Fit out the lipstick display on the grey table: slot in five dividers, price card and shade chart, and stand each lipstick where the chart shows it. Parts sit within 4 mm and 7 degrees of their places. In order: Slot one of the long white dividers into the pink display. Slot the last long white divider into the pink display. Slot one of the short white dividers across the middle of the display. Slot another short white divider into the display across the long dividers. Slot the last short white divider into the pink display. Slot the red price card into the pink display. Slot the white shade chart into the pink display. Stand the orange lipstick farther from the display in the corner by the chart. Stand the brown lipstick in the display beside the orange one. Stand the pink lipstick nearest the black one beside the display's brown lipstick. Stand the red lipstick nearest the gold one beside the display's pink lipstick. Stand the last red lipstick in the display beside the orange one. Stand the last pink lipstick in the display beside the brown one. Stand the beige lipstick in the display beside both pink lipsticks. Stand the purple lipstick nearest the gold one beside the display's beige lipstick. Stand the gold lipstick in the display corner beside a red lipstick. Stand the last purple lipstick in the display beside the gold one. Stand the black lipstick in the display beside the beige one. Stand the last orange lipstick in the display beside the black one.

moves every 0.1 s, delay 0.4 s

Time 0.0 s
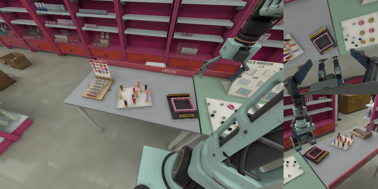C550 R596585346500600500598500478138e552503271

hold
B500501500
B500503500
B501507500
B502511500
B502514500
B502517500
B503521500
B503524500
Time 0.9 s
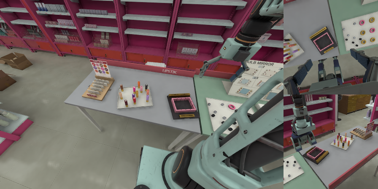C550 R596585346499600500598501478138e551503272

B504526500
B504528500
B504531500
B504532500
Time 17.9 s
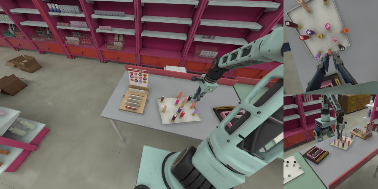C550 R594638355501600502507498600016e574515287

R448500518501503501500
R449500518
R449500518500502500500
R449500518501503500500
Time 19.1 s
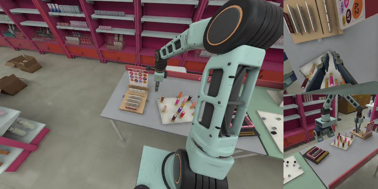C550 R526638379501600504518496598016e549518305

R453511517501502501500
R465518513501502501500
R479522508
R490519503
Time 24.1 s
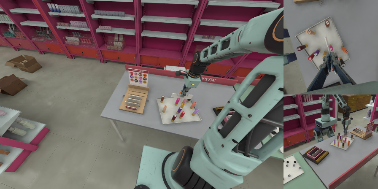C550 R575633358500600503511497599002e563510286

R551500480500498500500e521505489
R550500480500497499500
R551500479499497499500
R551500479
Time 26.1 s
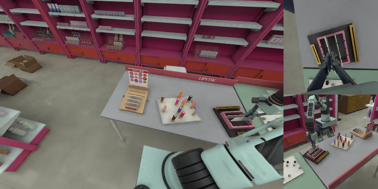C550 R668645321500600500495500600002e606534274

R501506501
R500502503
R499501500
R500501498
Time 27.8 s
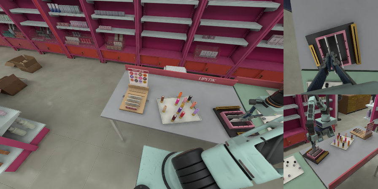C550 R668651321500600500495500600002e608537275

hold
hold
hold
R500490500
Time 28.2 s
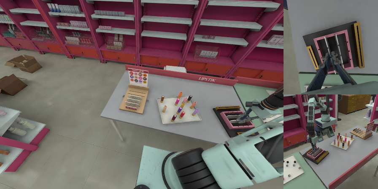C550 R668655321500600500495500600013e609538275

R499479500
R490468503500501500500
R478463506
R463472511500502500500
R452485514
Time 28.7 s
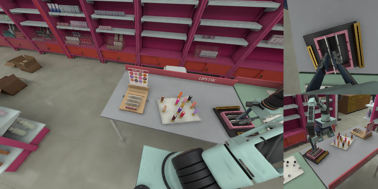C550 R668652321500600500495500600016e607536275

R448495516500502501500
R449498516500503501500
R447500516500503501500
R447500516500502500500
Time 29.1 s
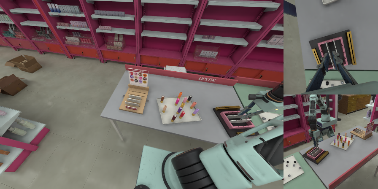C550 R656639324500600501497499600016e596524274

R447500516500502500500
R448500516500503501500
R448500516
R448500515500502501500
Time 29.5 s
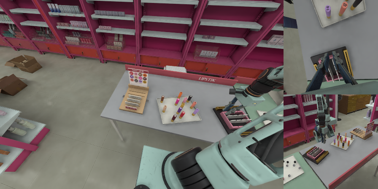C550 R633638331500600501501499600016e585516276

R448500515500503501500
R447500516500503501500
R447500516500502501500
R448500516500502500500
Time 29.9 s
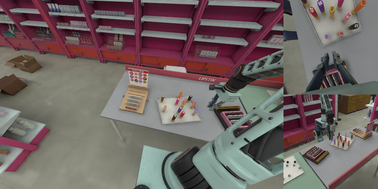C550 R613638337501600501504499600016e577513278

R448500516500502500500
R447500516500502501500
R447500516500503501500
R447500516500503501500
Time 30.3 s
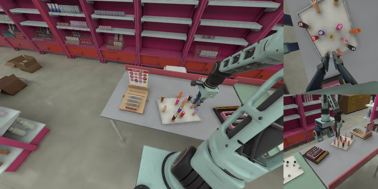C550 R587638345500600500508500600016e566510282

R447500516500502501500
R448500515500502501500
R447500516501502501500
R448500516501502500500
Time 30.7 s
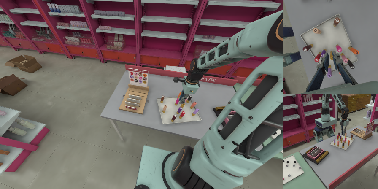C550 R564638352501600500512500599016e558510287

R447500516500503500500
R448500515500503501500
R448500515500502501500
R448500515500502501500
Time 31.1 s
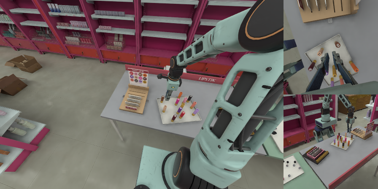C550 R541638359500600500515500599016e551511294

R447501516501502501500
R448501516501502500500
R449505515500503500500
R451510514
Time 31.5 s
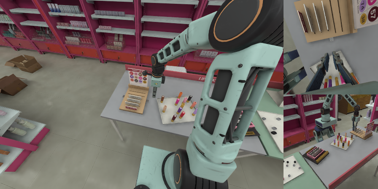C550 R517638366500600500519500598016e543516302

R464518511501501501500
R477522507501501501500
R490519503
R498512502
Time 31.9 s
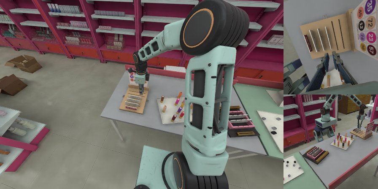C550 R497639372501600500523500597016e535521309

R500506500
hold
hold
hold
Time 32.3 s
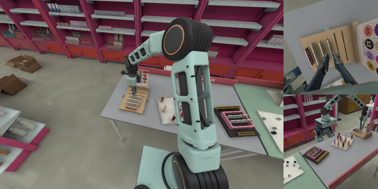C550 R486647375500600499524500597016e528528316

R501508500
R501517500
R500520500
R500517500
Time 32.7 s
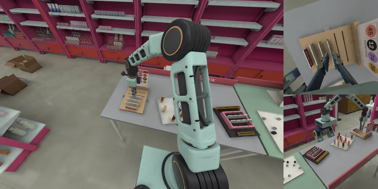C550 R486649375500600500524500597016e528528317

R500510500
hold
hold
R500500500500500500484
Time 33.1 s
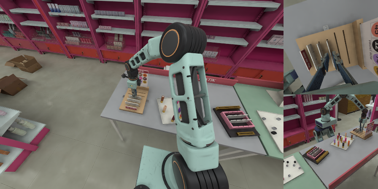C550 R486654375500600500524500597016e527531319

R500500500
hold
hold
hold
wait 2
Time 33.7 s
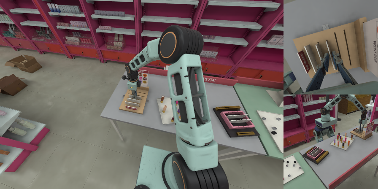C550 R486657375500600500524500597016e527532320

hold
R500491500
R500481500
R502469499
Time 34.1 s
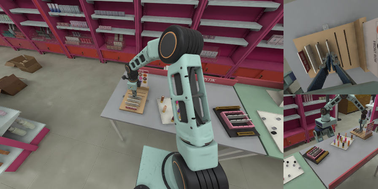C550 R486657375500600500524500597002e527532320

R506461498500501500500
R517458495500504500500
R529462492500506500500
R540475489499508500500
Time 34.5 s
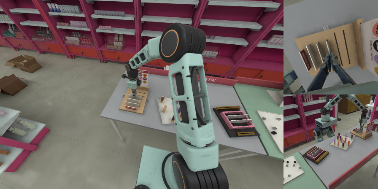C550 R486653375500600500524500597002e528530318

R547488487499510500500
R551496487499510500500
R552499486499510499500
R552500486500511499500
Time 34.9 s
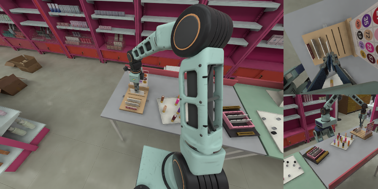C550 R493636373500600501529499596002e533520308

R552500486500511500500
R551500486500510500500
R552500486499510499500
R551500487499510499500
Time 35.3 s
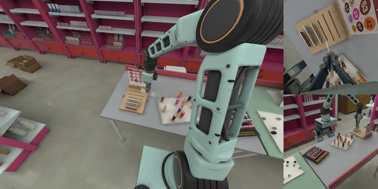C550 R515633367500600500543500590002e541513299

R552500486500510499500
R551500486500510500500
R550499486500510500500
R551500486499510499500
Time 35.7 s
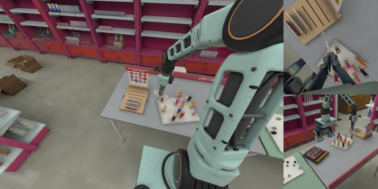C550 R538633361500600500557500582002e548509291

R551500486499511499500
R551500487500511500500
R552500486500510500500
R552500485500510499500
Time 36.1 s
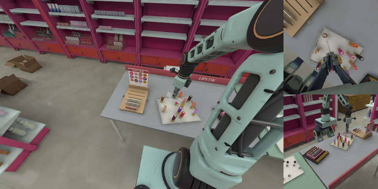C550 R560633355499600501569500572002e553508286

R551500486500510499500
R551500486500510499500
R551500486500510499500
R552500486500511499500
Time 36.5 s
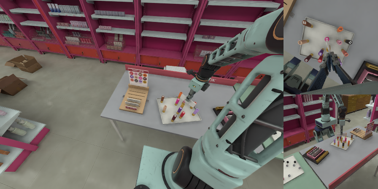C550 R586633348499600500581501559002e561509283

R551500486500511500500
R550500486500510500500
R551500486500510499500
R551500486500510499500
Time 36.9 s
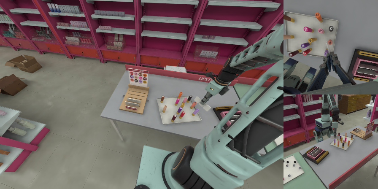C550 R608633341500600500589500545002e569511283

R552500486500510499500
R551500486500510499500
R550500486500510499500
R551503486500511499500
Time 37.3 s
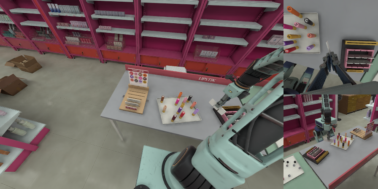C550 R628633336499600500595501532002e576514284

R548507487500510499500
R537513491500507499500
R524517494500505499500
R511515497
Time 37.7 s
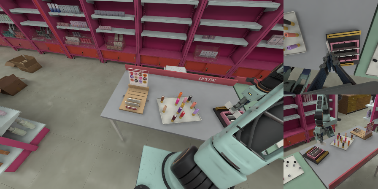C550 R654633329500600500599500515002e590524285

R503510499
R500505500
hold
R500500500
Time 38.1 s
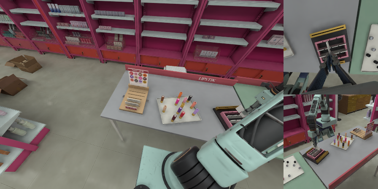C550 R668639325500600500600500505002e598532287

hold
R500501500
R500505500
R500509500
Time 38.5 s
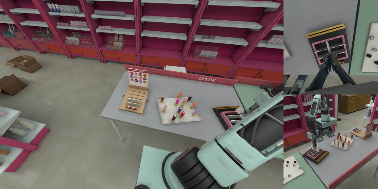C550 R668641325500600500600500505002e599532287

R499512500
R499513500
R501510500
R501507500
R499503500
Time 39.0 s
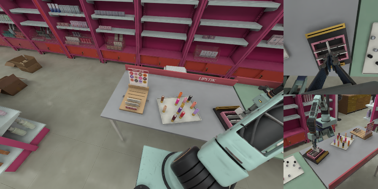C550 R668644325500600500600500505002e600533287

R497502500
R500502500
R502501500
hold
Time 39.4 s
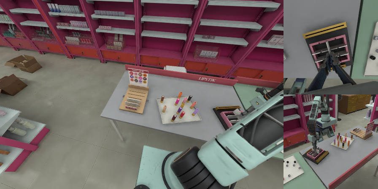C550 R668647325500600500600500505002e600535288

R499501500
hold
R500501500
hold
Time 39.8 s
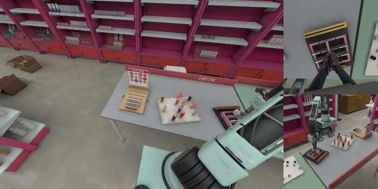C550 R668648325500600500600500505002e601535288

hold
hold
R500507500500500501500
R500514500
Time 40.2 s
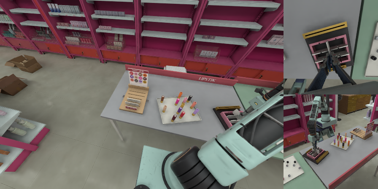C550 R668649325500600500600500505002e601535288

R500516500
R500512500500500500510
hold
R500502500
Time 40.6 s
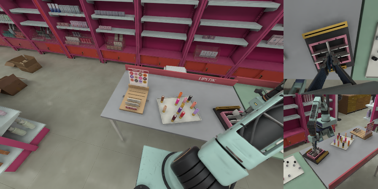C550 R668650325500600500600500505002e601536288

hold
hold
hold
hold
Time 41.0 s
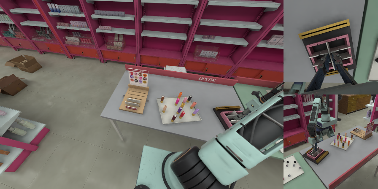C550 R668655325499600500600501505016e603538289

R500489500
R498478501
R489468502500498500500
R478464505500495500500
R464472508500493500500
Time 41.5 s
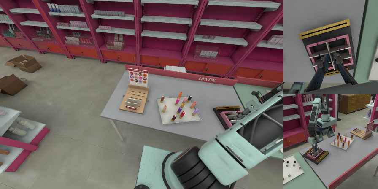C550 R668654325499600500600501505016e603538289

R452485511500491500500
R448495512499490500500
R448499512499489501500
R447500512500489501500
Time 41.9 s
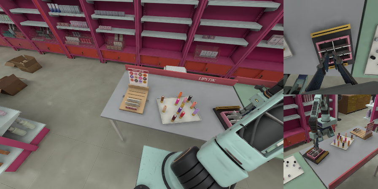C550 R661641327500600500600500510016e597530287

R448500512500490501500
R447500512500490501500
R446500512500489501500
R446500512500489500500
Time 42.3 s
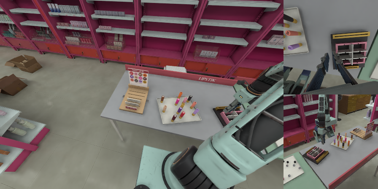C550 R636638332500600500596500527016e581518285

R447500512500490500500
R447500512500490501500
R448500512500489501500
R447500512500489501500
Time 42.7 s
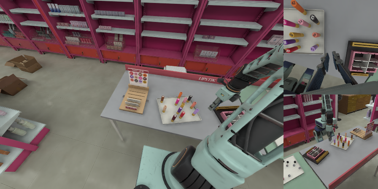C550 R612638338501600500591499542016e570512284

R447500512500490501500
R446500512500490501500
R447500512500489501500
R447500512500489500500
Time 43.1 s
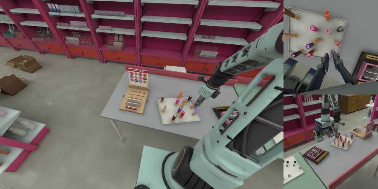C550 R592638342500600500584500555016e563509284

R447500512500490500500
R447500512500490501500
R447500512500489501500
R447501511500489501500
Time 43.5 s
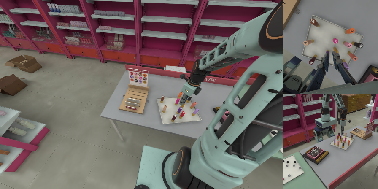C550 R568638347500600500574500568016e556508285

R447500512500490501500
R447500512500490500500
R448500512500489500500
R447500512500489501500
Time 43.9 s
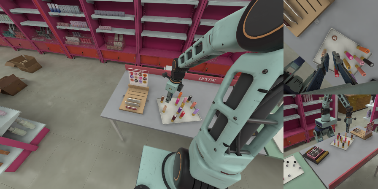C550 R545638353501600500562500579016e549508288

R447500512500490501500
R446500512501490501500
R447501512501489500500
R448505511500489500500
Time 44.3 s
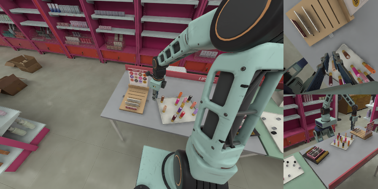C550 R522638358501600500548500588016e543511294

R451511511500490501500
R464517508500493501500
R477521505501496501500
R489518502501498501500
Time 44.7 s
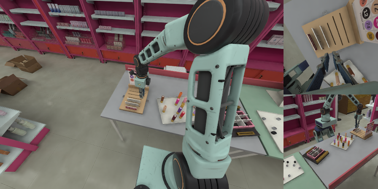C550 R498639363501600500533500594016e535515302

R498512501
R501506500
hold
hold
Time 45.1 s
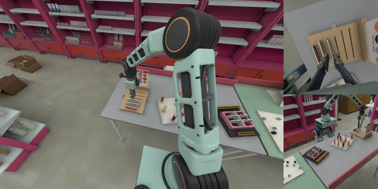C550 R484647366500600500524500597016e527524311

hold
R500508500
R501517500
R501520500
R500517500
